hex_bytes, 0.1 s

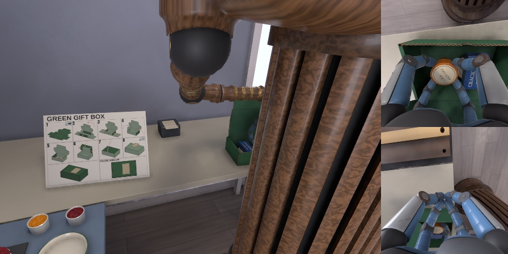R 647 492 1002, 0 100 0, -52 0 -85, 6, tips 0 -13 179, 13 0 179, 0 13 179, -13 0 179. L 407 565 984, -1 100 0, -53 0 -85, 63, tips 0 41 178, 42 0 178, 0 -42 178, -41 0 178. Base. Camera 632, 2 44 90, 100 -4 0

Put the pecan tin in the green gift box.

800800800800800800FB08008008008008008008008008008008008007FD7FF824800800800C12800800800800800800800800800800800800800800800
